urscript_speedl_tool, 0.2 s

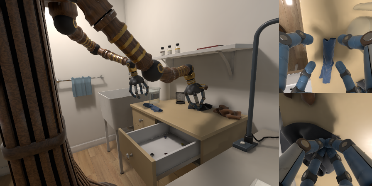R 415 315 1011, 26 96 1, -93 25 28, 7, tips 0 -12 180, 10 -2 180, 0 15 182, -12 0 184. L -9 241 1219, 21 97 12, 25 -17 95, 80, tips 0 50 179, 50 0 179, 0 -50 179, -50 0 179. Base. Camera 494, -1 18 98, 100 7 0

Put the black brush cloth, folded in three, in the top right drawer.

speedl(in_tool([0.050, -0.002, -0.034, 0.03, -0.16, -0.01]), a=5) # right
rq_move(255) # right
set_thumb([0.000, 0.000, 0.000]) # right
set_index([0.000, 0.000, 0.000]) # right
set_middle([0.000, 0.000, 0.000]) # right
set_ring([0.000, 0.000, 0.000]) # right
speedl(in_tool([0.000, 0.000, 0.000, 0.00, 0.00, 0.00]), a=5) # left
rq_move(151) # left
set_thumb([0.000, 0.000, 0.000]) # left
set_index([0.000, 0.000, 0.000]) # left
set_middle([0.000, 0.000, 0.000]) # left
set_ring([0.000, 0.000, 0.000]) # left
set_base([0.000, 0.000, 0.00])
